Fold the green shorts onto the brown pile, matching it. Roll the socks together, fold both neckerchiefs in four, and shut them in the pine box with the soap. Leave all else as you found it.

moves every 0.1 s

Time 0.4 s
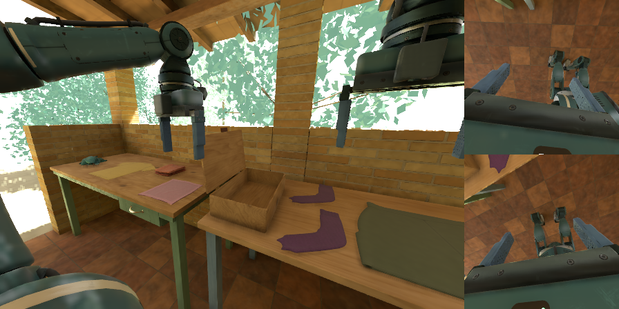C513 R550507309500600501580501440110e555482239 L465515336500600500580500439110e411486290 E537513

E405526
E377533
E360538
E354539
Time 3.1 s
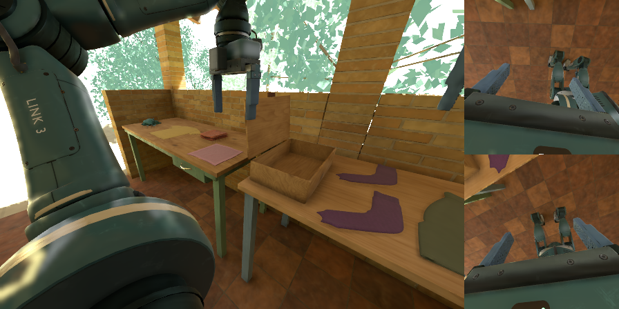C524 R575503286500600501554501416110e555478219 L505512342500600500553500415110e439482317 E558524

E609492
E580494
E548496
hold
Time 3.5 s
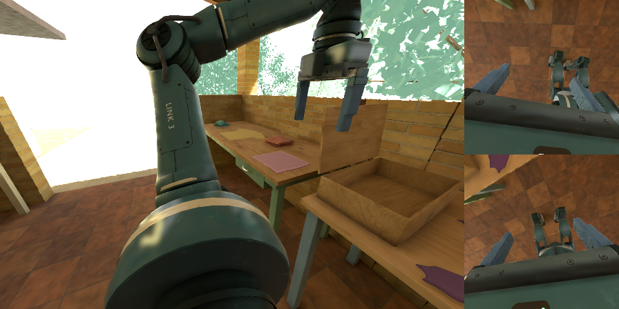C522 R589503256500600501523501403110e548478200 L541512332500600500522500403110e471483331 E577522

hold
hold
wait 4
B501499500
B504496501
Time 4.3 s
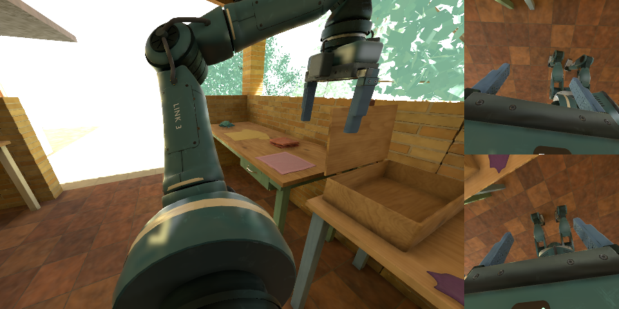C522 R589503255500600501521501402110e548478199 L543512332500600500521500402110e473483332 E578522

B507493502
B509489503
B512486504
B515484504
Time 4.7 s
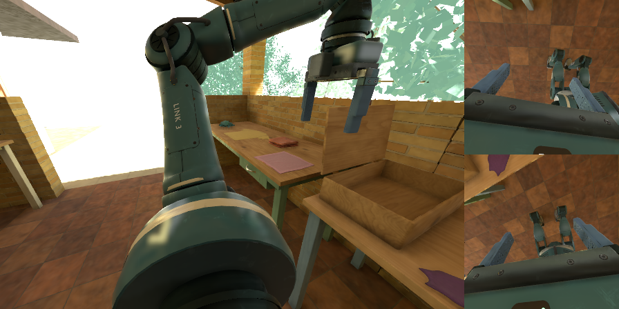C522 R589503255500600501521501402110e548478199 L543512332500600500521500402110e473483332 E578522

B517481505
B519478506
B522476507
B524474507
